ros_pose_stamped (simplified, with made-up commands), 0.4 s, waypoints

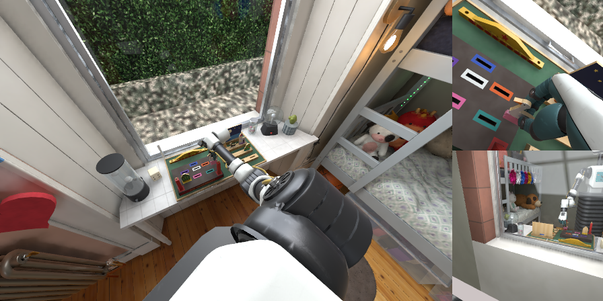R 484 -425 832, -22 18 -96, 90 -33 -27, 1, tips 15 39 124, 24 54 126, 7 55 125, -10 40 57, -21 41 52. Base. Head -47 49. Camera 45 -62 1549, 45 -48 -75, -73 -68 0
pose: {position: {x: 0.4844, y: -0.4245, z: 0.8317}, orientation: {x: -0.814, y: -0.562, z: 0.042, w: 0.138}}
gripper: {position: 0.0008}
thumb: {thumb_x: 0.0149, thumb_y: 0.0387, thumb_z: 0.1242}
index: {index_x: 0.0243, index_y: 0.0540, index_z: 0.1257}
middle: {middle_x: 0.0070, middle_y: 0.0550, middle_z: 0.1252}
ring: {ring_x: -0.0101, ring_y: 0.0404, ring_z: 0.0569}
little: {little_x: -0.0213, little_y: 0.0405, little_z: 0.0517}
base: {forward: 0.0000, left: 0.0000, turn_left: 0.000}
head: {pan: -0.822, tilt: 0.852}

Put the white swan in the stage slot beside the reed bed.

pose: {position: {x: 0.5072, y: -0.3328, z: 0.8194}, orientation: {x: -0.801, y: -0.543, z: 0.072, w: 0.243}}
gripper: {position: 0.0000}
thumb: {thumb_x: 0.0177, thumb_y: 0.0575, thumb_z: 0.1169}
index: {index_x: 0.0218, index_y: 0.0443, index_z: 0.1219}
middle: {middle_x: 0.0055, middle_y: 0.0470, middle_z: 0.1216}
ring: {ring_x: -0.0100, ring_y: 0.0423, ring_z: 0.0562}
little: {little_x: -0.0209, little_y: 0.0405, little_z: 0.0514}
base: {forward: 0.0000, left: 0.0002, turn_left: 0.000}
head: {pan: -0.820, tilt: 0.852}
